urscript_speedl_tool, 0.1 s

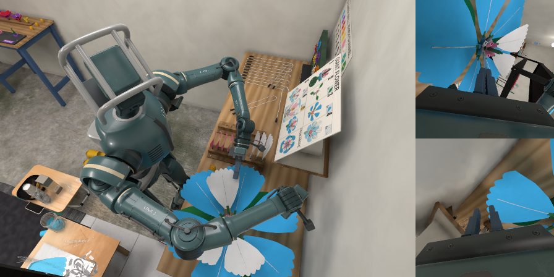R 289 833 309, 37 89 28, -66 46 -59, 20. L 87 860 436, -20 58 -79, -15 -81 -56, 1. Base. Camera 1877, -3 81 59, 100 3 0

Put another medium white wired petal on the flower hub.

speedl(in_tool([0.000, 0.000, 0.000, 0.00, 0.00, 0.00]), a=5) # right
rq_move(208) # right
speedl(in_tool([0.002, -0.014, 0.020, 0.00, 0.00, 0.00]), a=5) # left
rq_move(254) # left
set_base([0.000, 0.000, 0.00])
